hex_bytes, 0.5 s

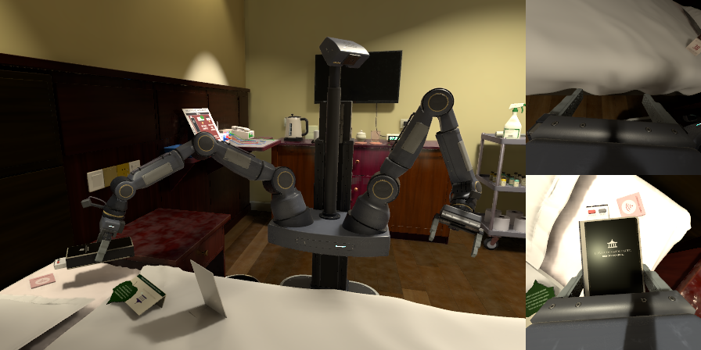R -543 465 994, -37 91 -19, -46 0 89, 96. L 586 426 940, -49 63 -60, -87 -26 43, 110. Base. Camera 559, 0 21 98, 100 1 0

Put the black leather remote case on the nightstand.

6D2DC57AD6677FDB8C388800800800800800800000800800800
